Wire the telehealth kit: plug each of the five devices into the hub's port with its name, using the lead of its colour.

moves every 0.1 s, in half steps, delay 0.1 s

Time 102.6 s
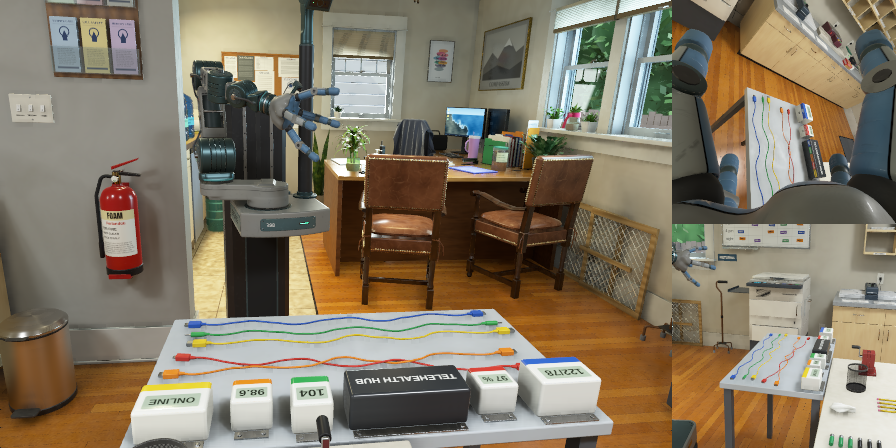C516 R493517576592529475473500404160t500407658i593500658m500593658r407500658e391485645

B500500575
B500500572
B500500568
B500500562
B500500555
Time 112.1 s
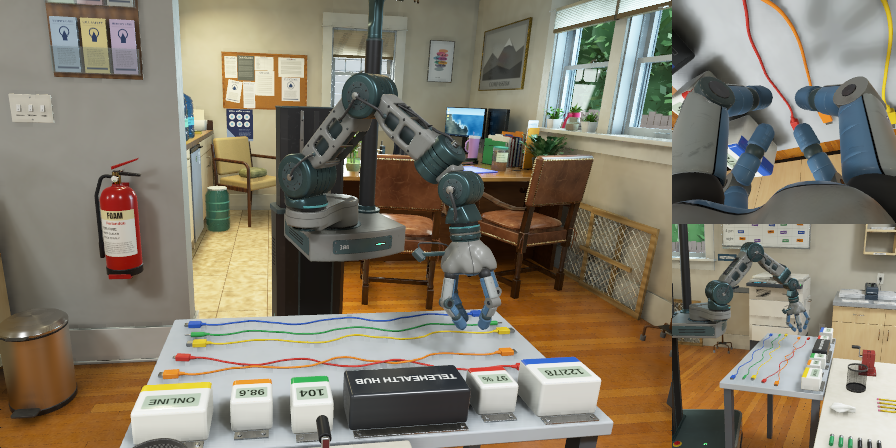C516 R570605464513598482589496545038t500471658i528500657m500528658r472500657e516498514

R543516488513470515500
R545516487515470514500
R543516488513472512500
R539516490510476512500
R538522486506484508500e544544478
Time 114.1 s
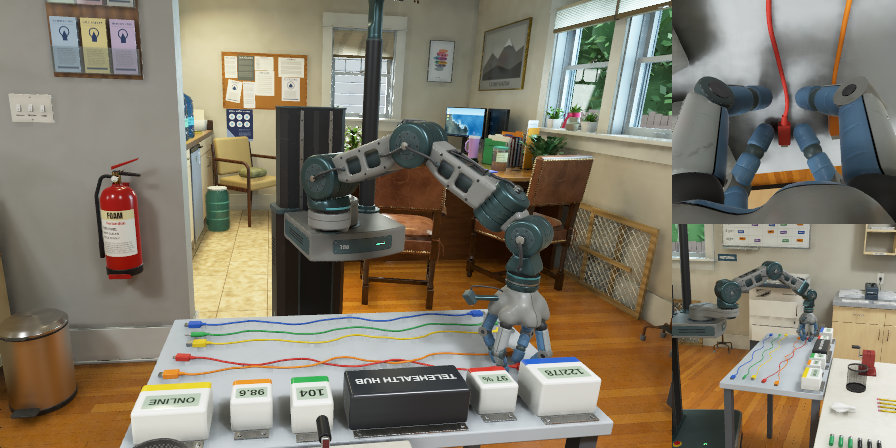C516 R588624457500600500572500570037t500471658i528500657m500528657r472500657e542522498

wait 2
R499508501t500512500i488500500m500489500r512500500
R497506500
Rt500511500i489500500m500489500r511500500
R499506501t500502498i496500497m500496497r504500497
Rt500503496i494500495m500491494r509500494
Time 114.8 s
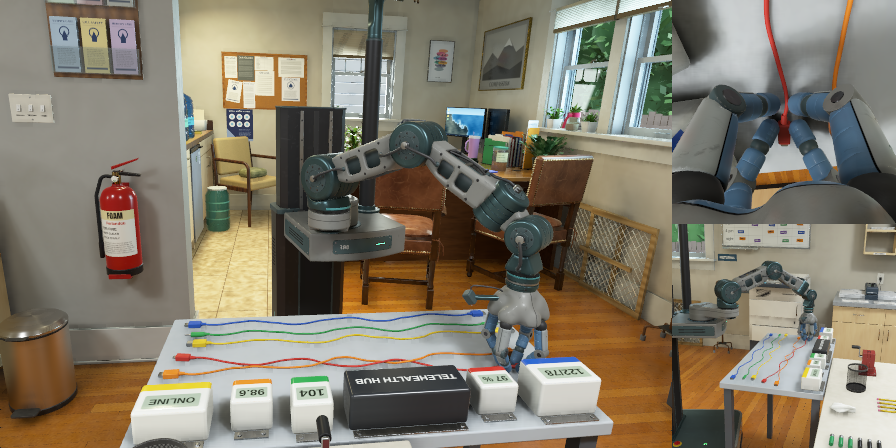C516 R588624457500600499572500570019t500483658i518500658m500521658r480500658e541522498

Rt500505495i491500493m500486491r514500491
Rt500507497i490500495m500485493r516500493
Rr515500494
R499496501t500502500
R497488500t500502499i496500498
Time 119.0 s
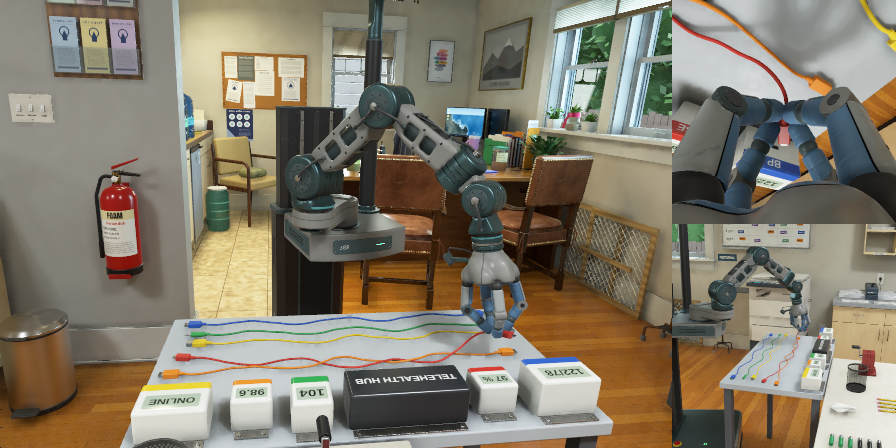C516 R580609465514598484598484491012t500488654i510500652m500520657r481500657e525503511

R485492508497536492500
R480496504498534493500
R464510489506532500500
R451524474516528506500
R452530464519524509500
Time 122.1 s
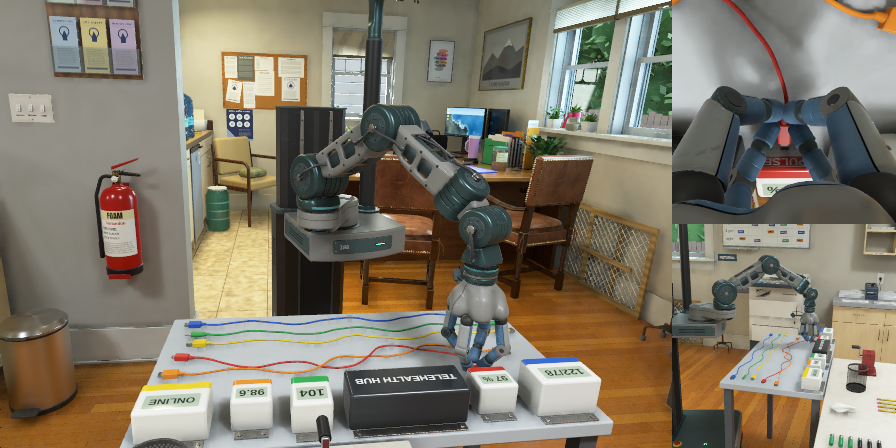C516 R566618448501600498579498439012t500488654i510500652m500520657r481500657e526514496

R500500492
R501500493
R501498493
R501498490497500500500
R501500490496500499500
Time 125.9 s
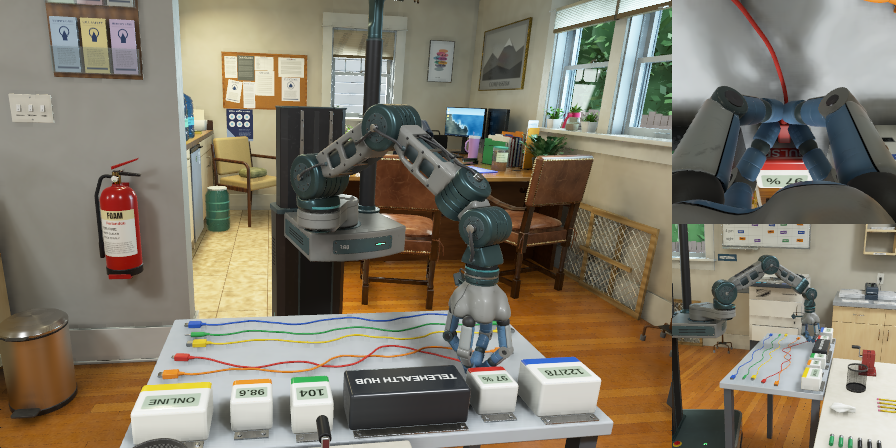C516 R566618445501600492579494440012t500488654i509500653m500520657r481500657e526514497

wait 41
Rm500485493
R500500500t500499500i500500499m500489495r511500494
Rt500492503i508500503m500498499r502500498
R500500503t500488503i515500504m500505500r495500500
Rt500489503i516500505m500506500r494500500
R500500503i513500503m500505500r494500500
Ri505500502
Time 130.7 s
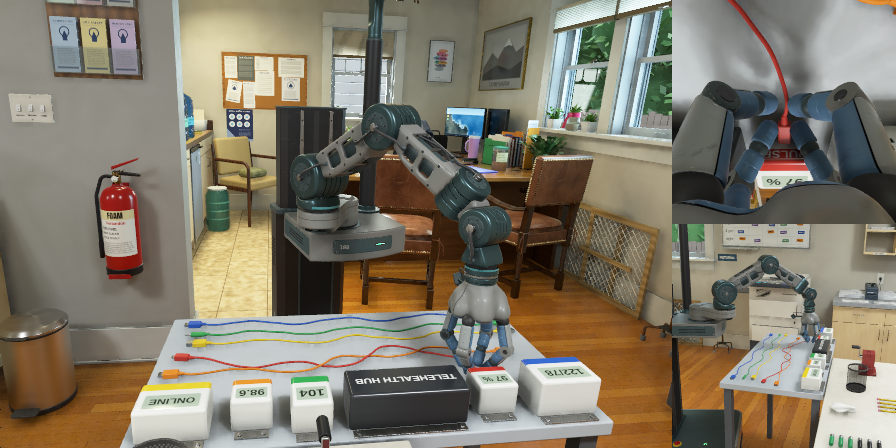C516 R566618446501600491579494439029t500476657i523500657m500524657r476500657e526514497

R500498503r499500500
R499490504i499500500m500500501
R499482507500502500500t500495500i503500499m500504500r496500500
R493470513496508499500
R481460518493514496500i503500500m500503500
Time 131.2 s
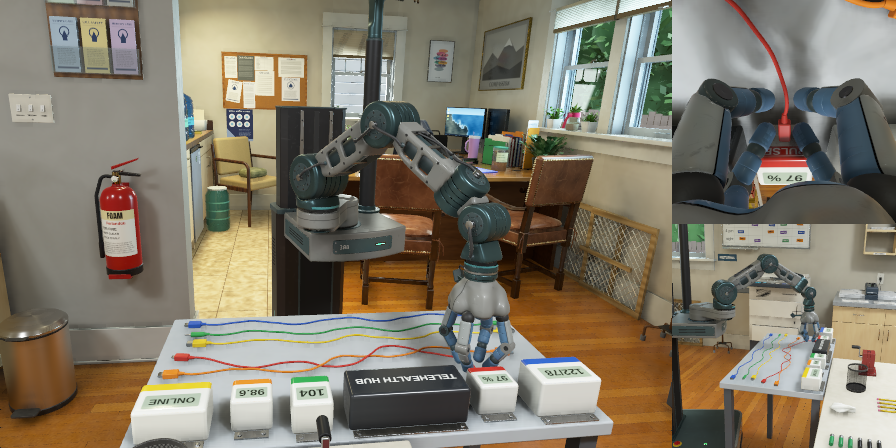C516 R566616447501600491578494438037t500472657i527500657m500528657r472500657e525510499

R448460518490522493500
R416470512488530492500
R397482509487532491500i501500500e419462537
R393488507486532492500e420468540
R390490505484532491500
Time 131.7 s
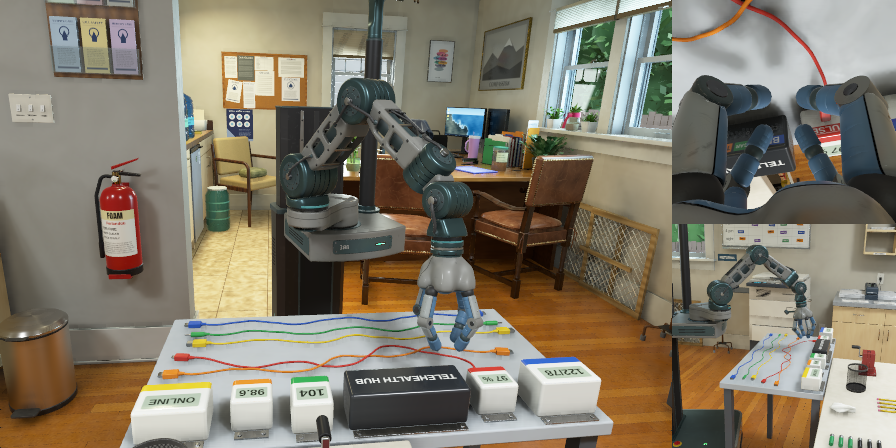C516 R550608450504598480563482424041t500470657i530500657m500530657r470500657e511501507

R391492503485532489500
R391494503487534491500
R391494503486534492500
R391494503484532491500
R390496502486532492500
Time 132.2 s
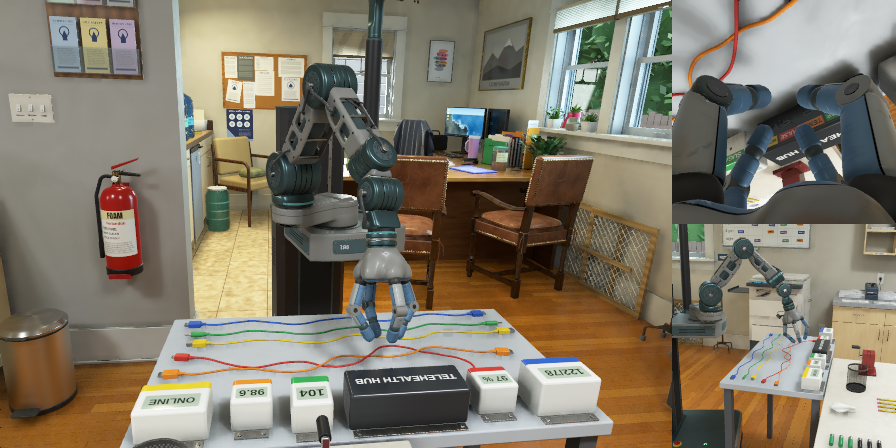C516 R517606450504593463532464412041t500470657i530500657m500530657r470500657e489492518

R391498500491534492500
R394500497497534492500
R395502496504532493500
R396504494514532494500
R396506492520532494500e450512489
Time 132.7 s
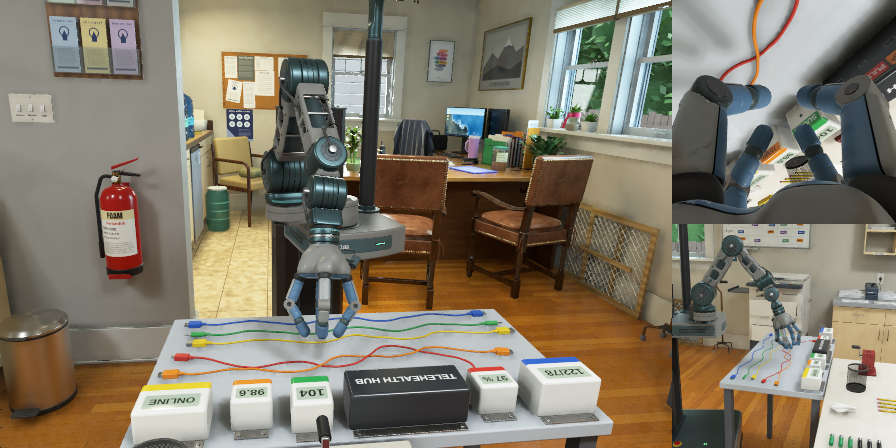C516 R488605449499592460501460408041t500470657i530500657m500530657r470500657e475491520

R399508489520532494500
R398510490518532492500
R399512489518532492500
R399510489520532494500
R398510490520532494500
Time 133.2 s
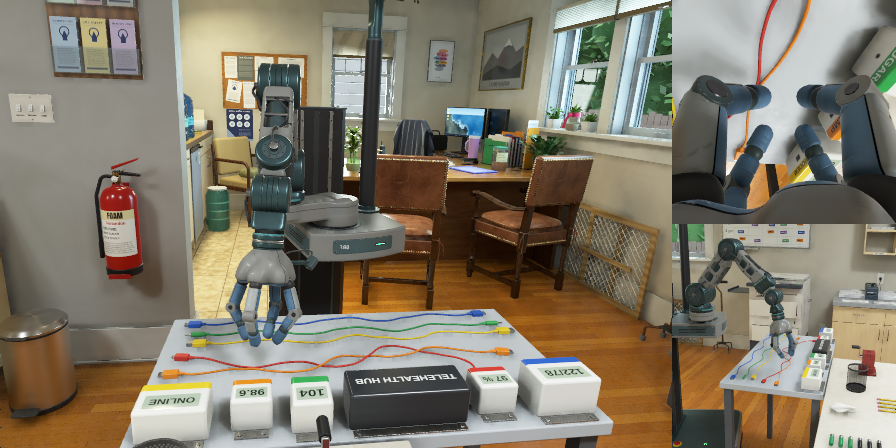C516 R463608447496597476474476407041t500470657i530500657m500530657r470500657e465495515

R400510490517532494500
R403512490517530494500
R418514492515526495500
R436518493513522495500
R459526495510518498500
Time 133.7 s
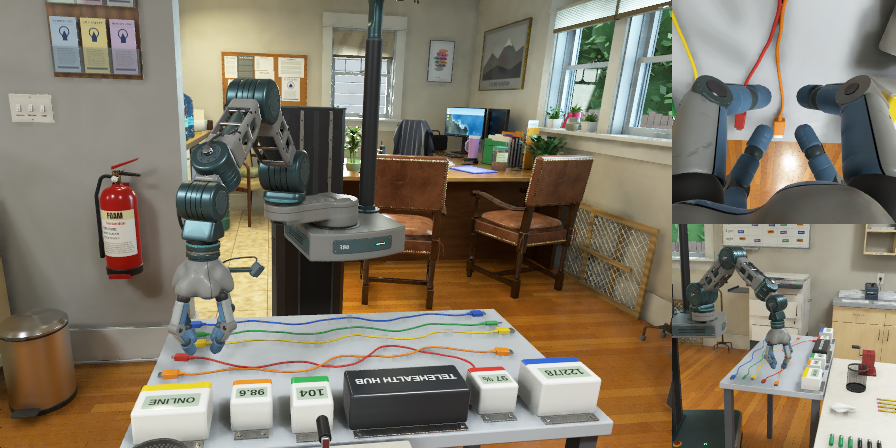C516 R437611445498600494447494415041t500470657i530500657m500530658r470500657e453504506

R479534497507514498500
R494524497503508500500
R497508500
hold
R501500501500500500500
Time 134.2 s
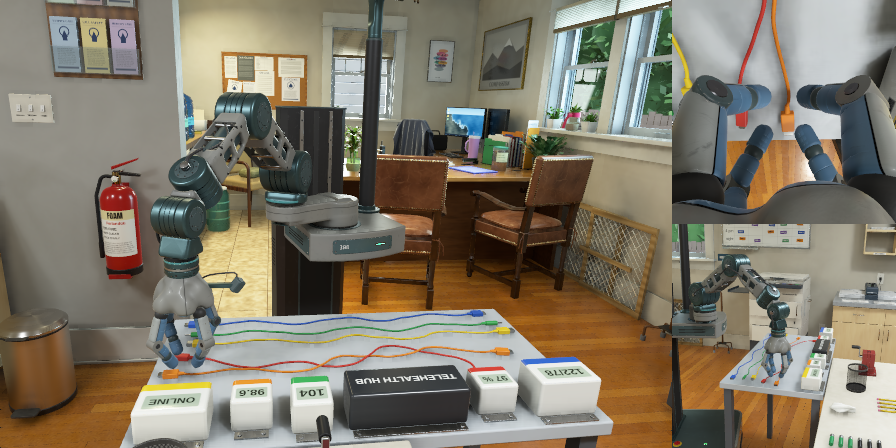C516 R431617444500600500438500421041t500470657i530500657m500530657r470500657e449510501

R501502499
R501516496500494500500
R500530494500490500500e493528490
R500534494500492500500
R499528499
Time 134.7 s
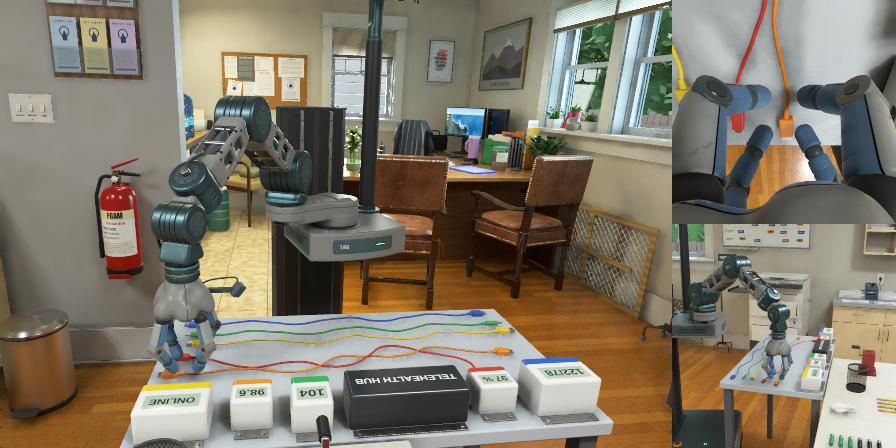C516 R431620444500600500441500419041t500470657i530500657m500530657r470500657e449513500

R501516499500500500500
R500508500t500506500i494500500m500494500r505500500
R499504501t500512500i488500500m500488500r511500500
Rt500512500i488500500m500488500r511500500
R500506500t500502499i498500499m500497499r502500499
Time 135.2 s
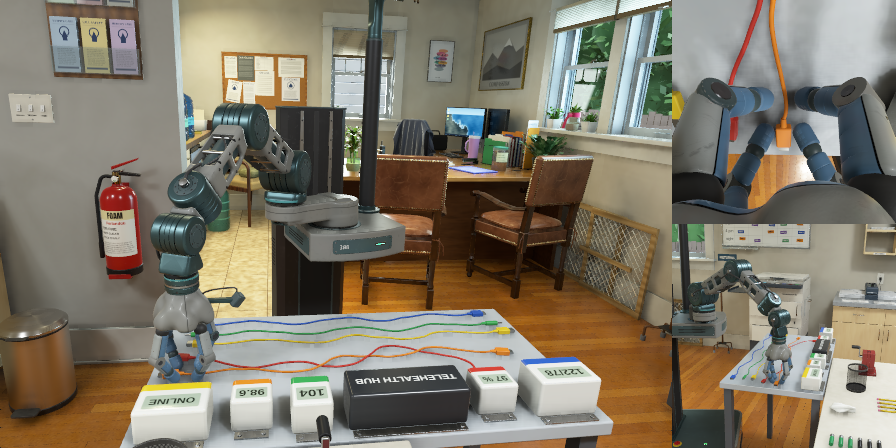C516 R431624443500600500442500418030t500476658i525500657m500525658r474500657e448516499

Rt500501498i496500497m500494496r506500496
Rt500504496i492500494m500489493r512500493
Rt500506496i489500494m500486493r514500493
Ri492500496m500487494r513500494
R501502501t500502499i497500498
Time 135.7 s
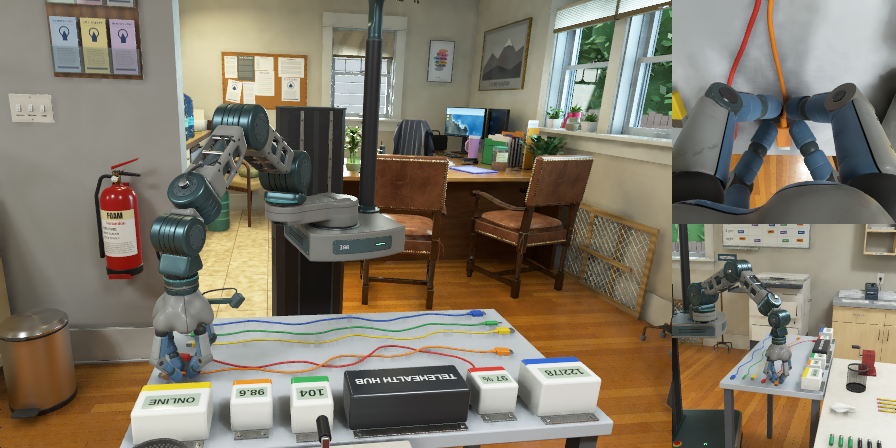C516 R431624443500600500442500419017t500485653i512500652m500521656r478500656e448516499

R501496501i499500500
R503488503
R504478501
R507474501
R510474501
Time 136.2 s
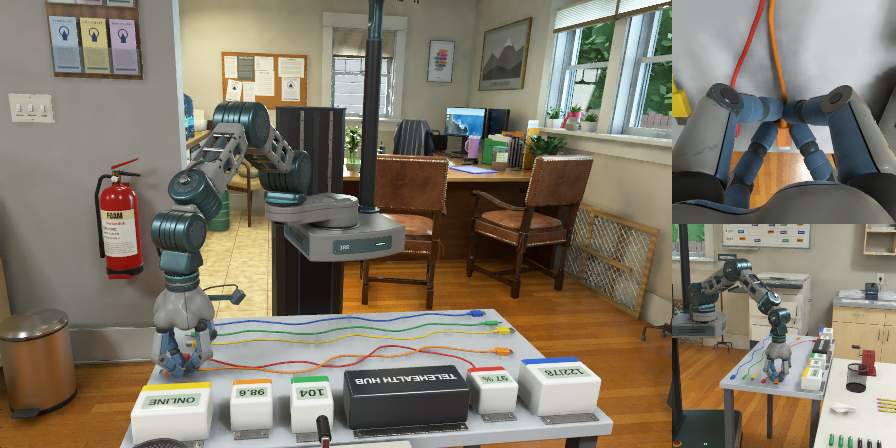C516 R431621444500600500442500418016t500486653i510500651m500521656r478500656e449513500

R510478501
R507486501
hold
hold
hold
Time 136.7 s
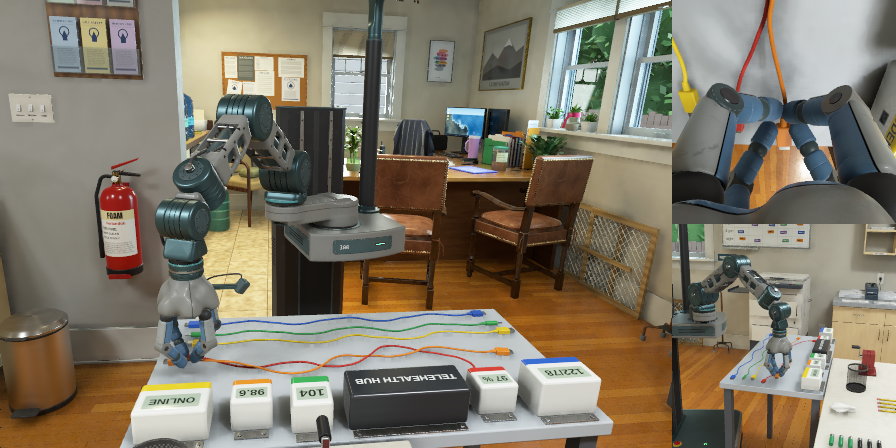C516 R433617444500600500442500418016t500486653i510500651m500521656r478500656e450511501

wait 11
R500500500500498500500
R500496503499492501500
R502494504497484503500
R505490507496476504500
R506486508496470507500
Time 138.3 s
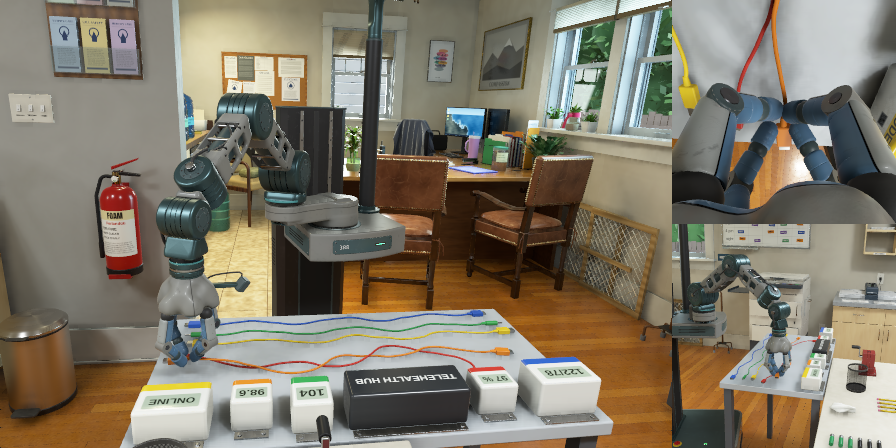C516 R433617444499600499449498414016t500486653i510500651m500521656r478500656e451509502

R505484510496466507500
R506484508496464507500
R506486508496464507500
R505484510496464507500
R505484510496464507500
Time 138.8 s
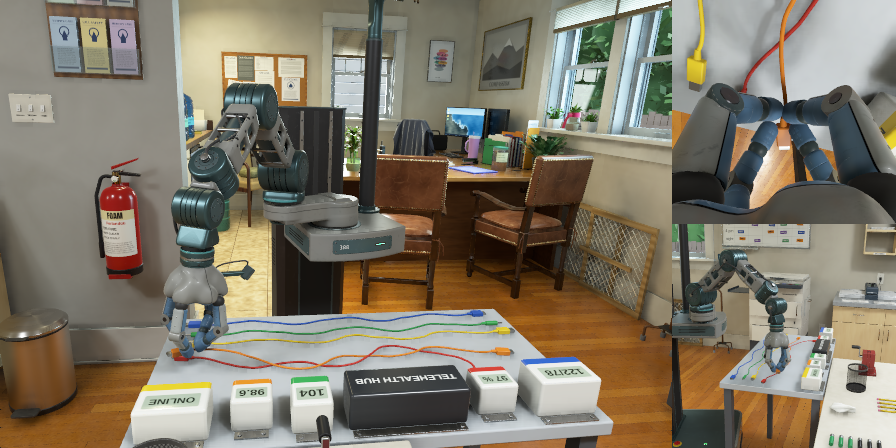C516 R435613446494600494477492403016t500486653i510500651m500521656r478500656e453505507

R507486510496464507500
R506486508495466506500
R506484508495466506500
R507486510496464507500
R509486511495464509500
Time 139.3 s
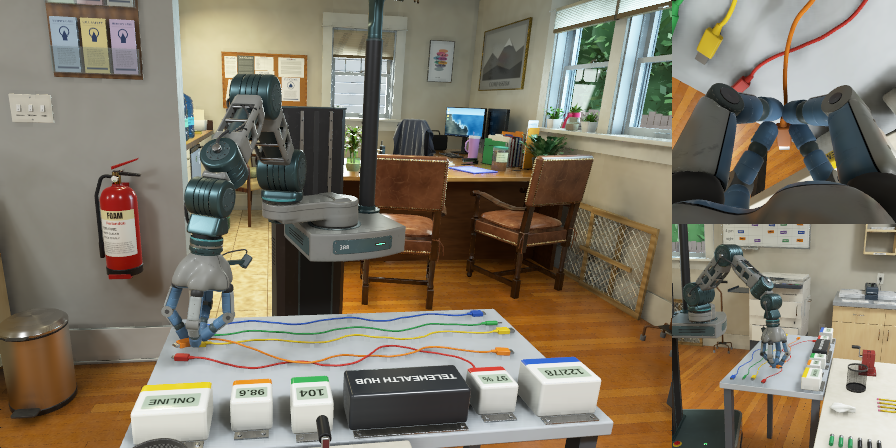C516 R436609449491599486510487401016t500486653i510500651m500521656r478500656e454500513

R510488509495464509500
R509488511496466507500
R512488508496466507500e500494530
R514490508495464506500e498492528
R519490512493464507500e504486528
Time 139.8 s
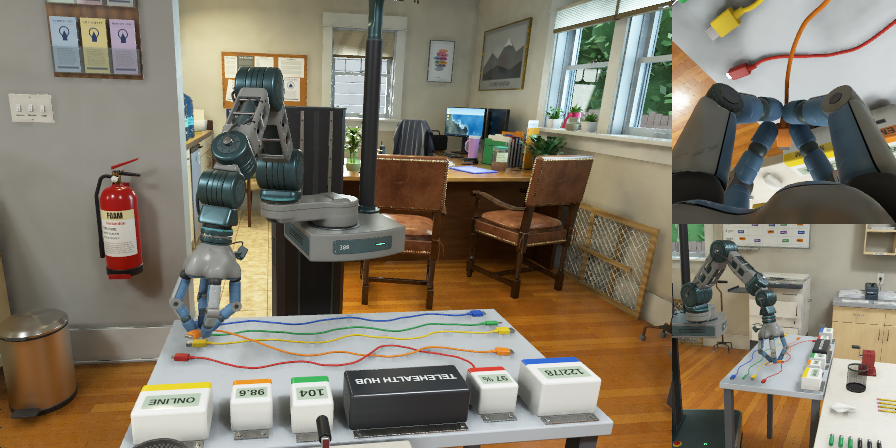C516 R439606451489597478543485411016t500486653i510500651m500521656r478500656e455496520

R530492511492466509500
R546496512489468509500
R556504510486468512500
R560512506485470513500
R559518500488472510500
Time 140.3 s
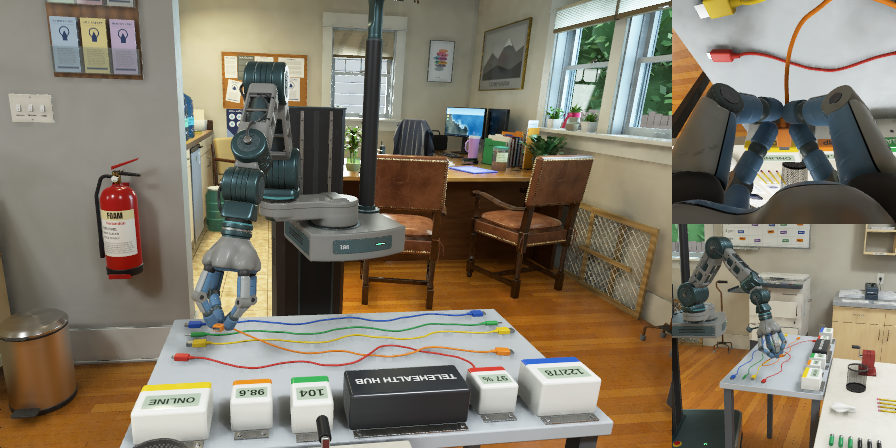C516 R450605454489593464573483434016t500486653i510500651m500521656r478500656e460492527

R552526488504480501500
R543534474521492495500
R531536463529500492500
R521532462529500492500
R511526461527500492500
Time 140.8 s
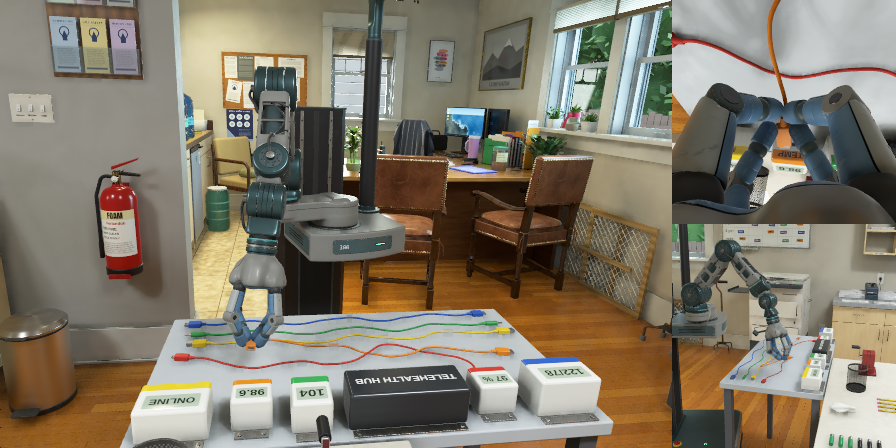C516 R462613448494597475580489441016t500486653i510500651m500521656r478500656e464499513

R508524459527500492500
R508520459525502493500
R507516463521502495500
R503508479511500497500
hold
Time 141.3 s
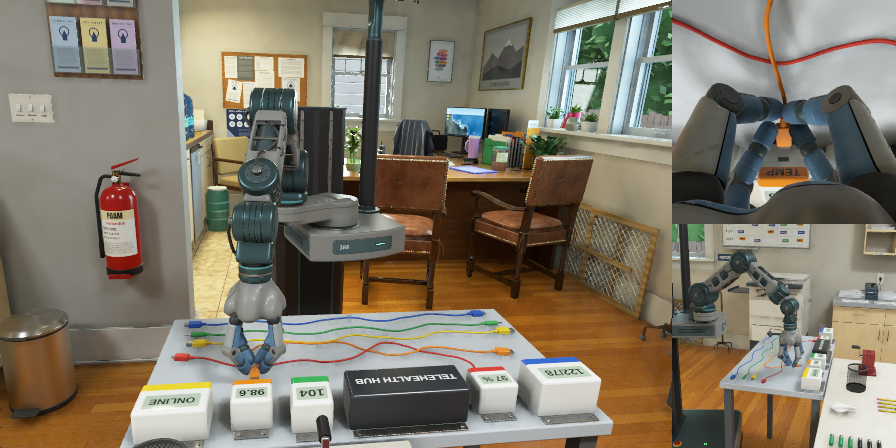C516 R464618439500600496579498439016t500486653i510500651m500521656r478500656e465509499

hold
hold
R501500499500500500500
hold
hold
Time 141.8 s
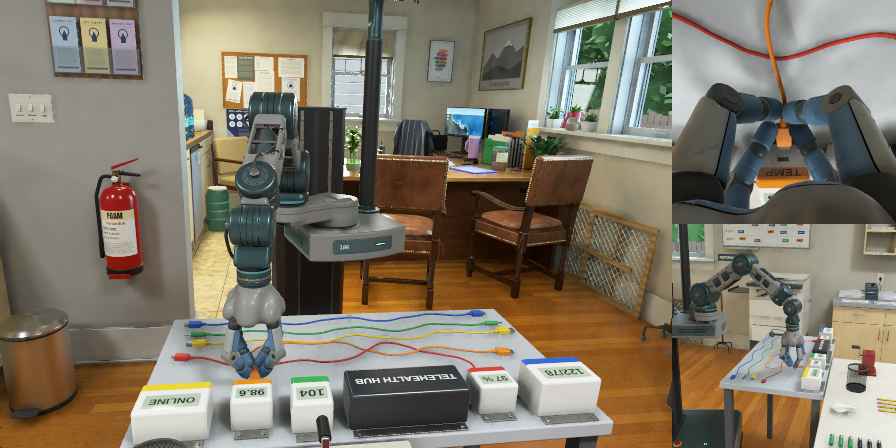C516 R464618439500600497579498439016t500486653i510500651m500521656r478500656e465510498

hold
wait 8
R500500489
R499498480500502500500
R501500482
R501500487
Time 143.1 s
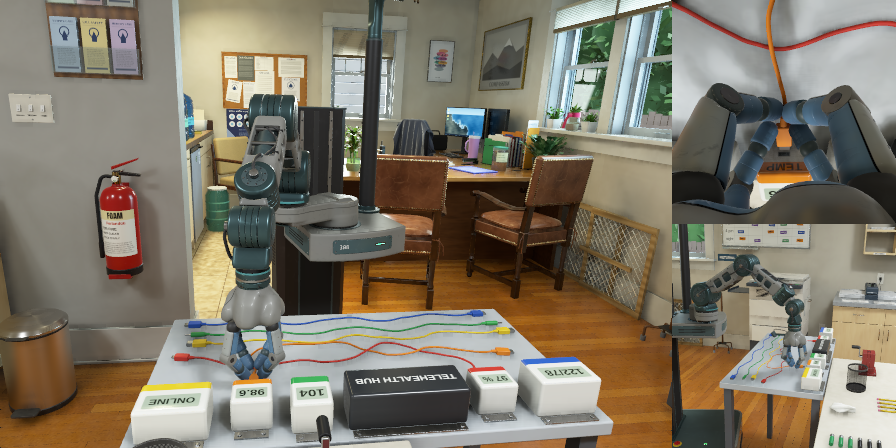C516 R464618436500600497579498438016t500486653i510500651m500521656r478500656e465511497

R500500492
R500498492
R501498493
R501500493497500500500
R501500493492500500500
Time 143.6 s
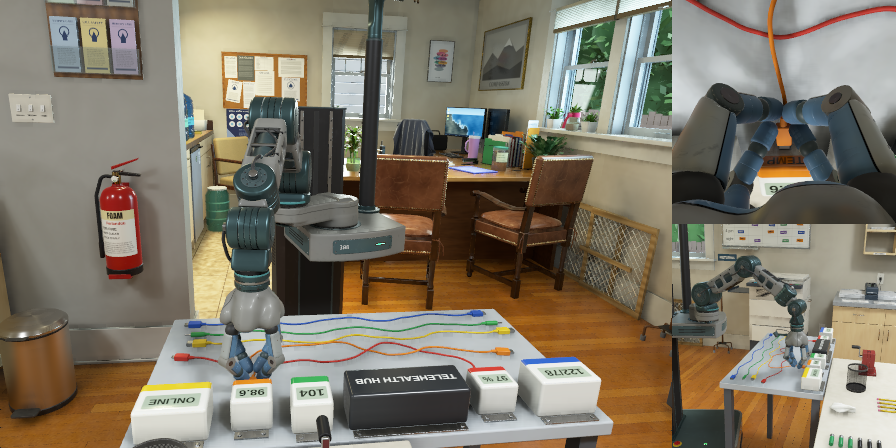C516 R464618434500600497578498438016t500486653i510500651m500521656r478500656e466512495

R502500491487500499500
R502500489484500496500t500501500i499500499m500487494r513500494
R502500486483500498500
R504500484486500498500
R505500483487500499500i499500500r514500494
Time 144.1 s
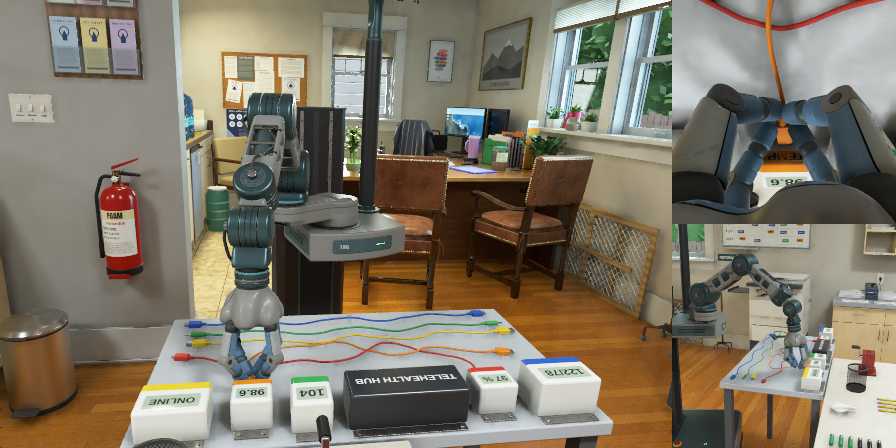C516 R464619432501599487578491438014t500486653i510500651m500519656r477500656e465510498

R503498479487500499500t500501500
R505498477490498499500
R502498489493498499500e495504509
R501496496i498500500
R500496500t500501500
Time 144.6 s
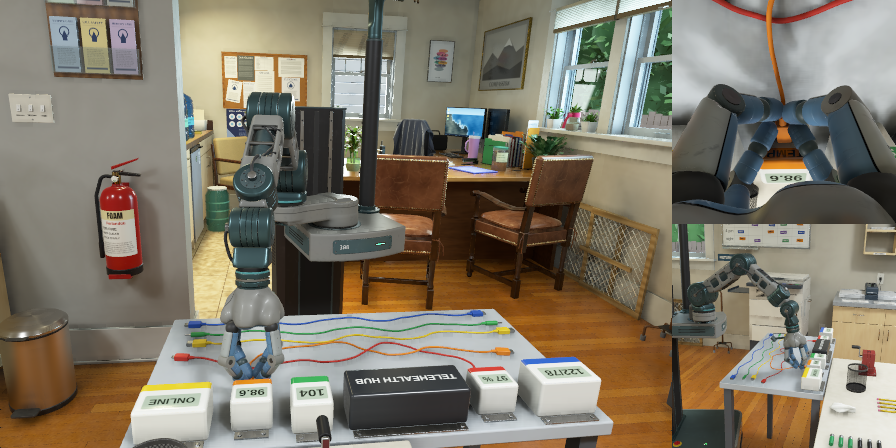C516 R464619432502598481578486439014t500486653i510500651m500519656r477500656e464510500

R500498503497500500500r515500494
Rt500502500i498500499m500487494
R501498501t500502499
Rm500486494r516500493
Rt500502499i497500499
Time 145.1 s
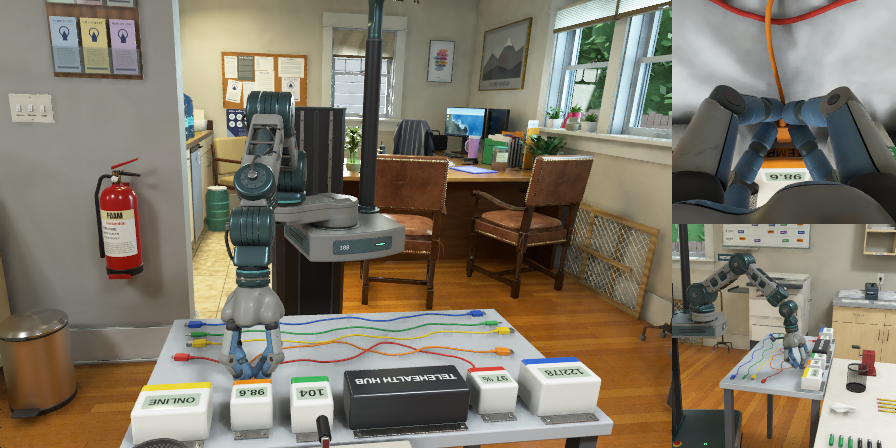C516 R464619432502598480578485440014t500487654i509500652m500520657r477500657e463509501

hold
hold
R501498501m500485493
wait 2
Rt500501500i499500499m500487494r515500494
Rt500495502i506500502m500495497r507500497
R500498503t500488503i514500504m500504500r499500499
Rt500487503i517500505m500507500r496500500
R499498501i516500504m500506500r496500500
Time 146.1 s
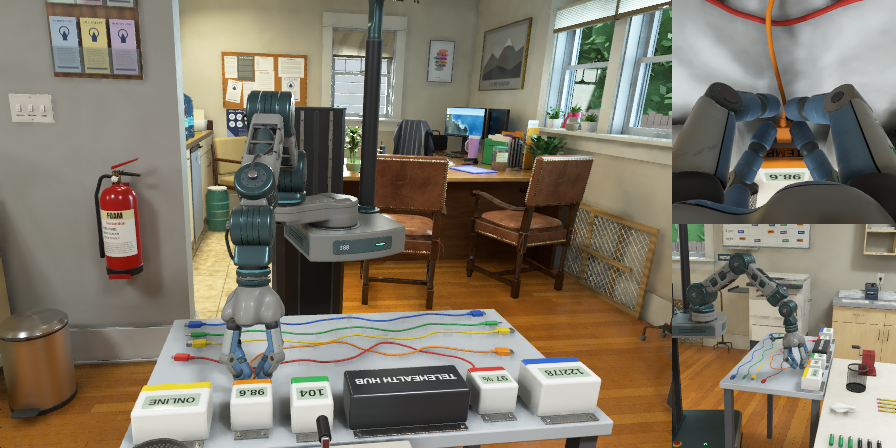C516 R465619432502598480578485440025t500479656i517500655m500523657r475500657e463509501

R499500501i507500502m500505501
R499500504m500502500r499500500
R500496503
R500490503m500499500
R500484506500502500500t500498500i501500500m500501500r499500500
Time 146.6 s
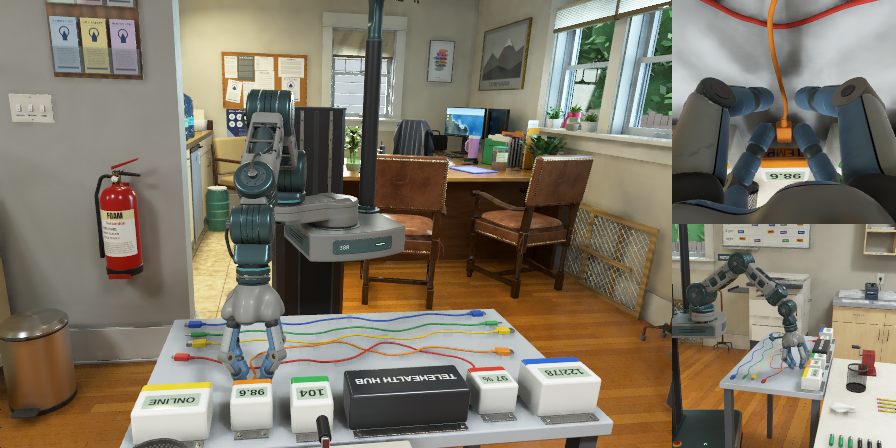C516 R464618433502598479578485440035t500473657i528500657m500528657r473500657e463509502

R499482507500508500500
R498480509499516499500t500499500
R493476513498526496500
R489470517497532494500
R482470519496536496500
